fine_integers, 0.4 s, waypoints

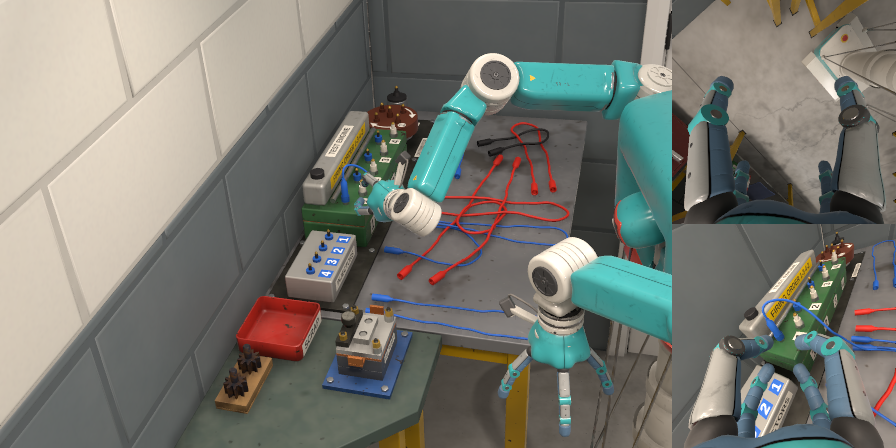R 592 -236 967, 39 -86 -33, -42 15 -89, 36, tips 0 -25 123, 25 0 123, 0 25 123, -25 0 123. L 328 346 984, -1 -1 -100, -1 -100 1, 126, tips 0 73 123, 73 0 123, 0 -73 123, -73 0 123. Base. Camera 529 1243 1881, 8 -83 -55, -100 -4 -9
59228,-23632,96706,-9306,23349,-17862,3593,0,-2475,12315,2489,0,12330,0,2459,12321,-2488,0,12325,32816,34618,98433,31357,-96,-82,12610,0,7271,12312,7280,0,12308,0,-7278,12309,-7280,0,12308,0,0,0

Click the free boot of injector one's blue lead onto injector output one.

57192,-24136,94476,-3476,25846,-12369,3573,0,-2432,12309,2477,0,12335,0,2485,12374,-2516,0,12380,32816,34596,98423,31362,-100,-78,12610,0,7273,12311,7280,0,12308,0,-7278,12309,-7280,0,12308,0,0,-2
